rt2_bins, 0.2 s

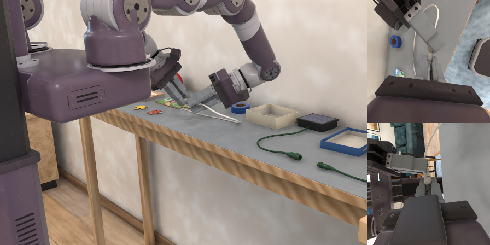R 422 -24 74, -65 63 -43, 54 0 -84, 17. L 426 20 85, 47 -28 -83, -87 1 -50, 12. Base. Camera -501 -924 413, 67 68 -29, 70 -71 -6

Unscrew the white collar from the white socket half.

0 129 128 128 128 100 126 255 129 128 128 129 140 127 255 128 128 128
